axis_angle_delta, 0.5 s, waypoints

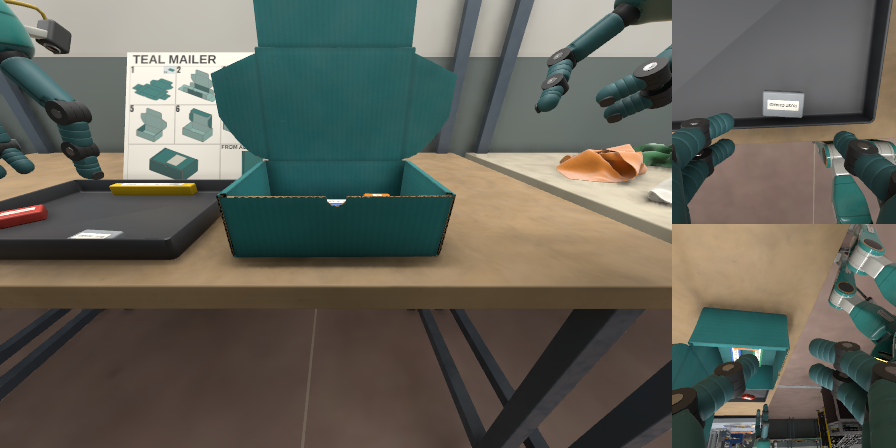R 443 -243 970, -13 56 -82, -98 -22 0, 40, tips 0 -29 146, 12 28 146, -12 28 147. L 426 304 910, 2 1 -100, -10 -99 -1, 80, tips 0 49 145, 12 -48 146, -12 -48 146. Base. Head 0 28. Camera 190 0 963, 88 0 -47, 0 -100 0

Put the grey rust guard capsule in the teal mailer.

right position: 0.0 0.0 0.0; gripper: 4.0; thumb: 0.0 -0.1 0.0; index: 0.0 0.0 0.0; middle: 0.0 0.1 0.0
left position: 0.3 0.2 -6.6; rotation: -0.31 0.15 -0.94 0.9; gripper: 4.9; thumb: 0.0 -2.3 -0.2; index: 0.0 1.8 -0.1; middle: 0.0 1.8 -0.1
base: 0.0 0.0 0.0
